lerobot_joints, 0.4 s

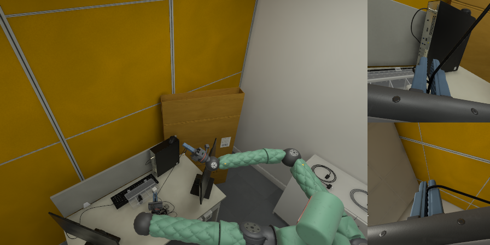R joints 100 -18 -88 89 -44 -41 21, 491 636 816, 15 85 50, 49 38 -79, 2. L joints 59 90 -122 90 107 72 -8, 523 881 177, 95 27 14, 27 -96 0, 8. Torso joints 827. Camera -384 524 1702, 77 11 -63, 14 -99 1
{"right_j1.pos": 99.8, "right_j2.pos": -17.9, "right_j3.pos": -88.4, "right_j4.pos": 89.5, "right_j5.pos": -44.2, "right_j6.pos": -41.2, "right_j7.pos": 21.3, "right_grip.pos": 2, "left_j1.pos": 59.4, "left_j2.pos": 89.7, "left_j3.pos": -122.0, "left_j4.pos": 90.1, "left_j5.pos": 106.6, "left_j6.pos": 72.1, "left_j7.pos": -8.5, "left_grip.pos": 7, "t1.pos": 826.7}

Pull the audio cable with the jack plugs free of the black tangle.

{"right_j1.pos": 101.5, "right_j2.pos": -17.6, "right_j3.pos": -86.9, "right_j4.pos": 89.4, "right_j5.pos": -43.3, "right_j6.pos": -40.8, "right_j7.pos": 21.2, "right_grip.pos": 0, "left_j1.pos": 59.3, "left_j2.pos": 89.6, "left_j3.pos": -122.1, "left_j4.pos": 89.9, "left_j5.pos": 106.6, "left_j6.pos": 72.3, "left_j7.pos": -8.3, "left_grip.pos": 8, "t1.pos": 826.6}
